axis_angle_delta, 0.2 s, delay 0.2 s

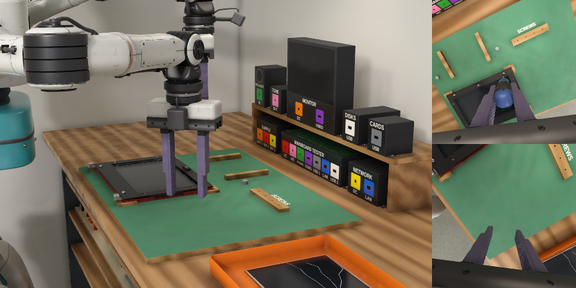R 395 -332 98, 0 0 -100, 82 -57 0, 50. L 494 -87 194, 0 0 -100, -18 -98 0, 31. Base. Camera 112 -1463 489, 28 93 -25, 96 -29 -2

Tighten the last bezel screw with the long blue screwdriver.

right position: 0.0 0.0 0.0
left position: 0.1 -0.2 0.1; rotation: 0.00 0.00 1.00 53.1; gripper: 0.0
base: 0.0 0.0 0.0
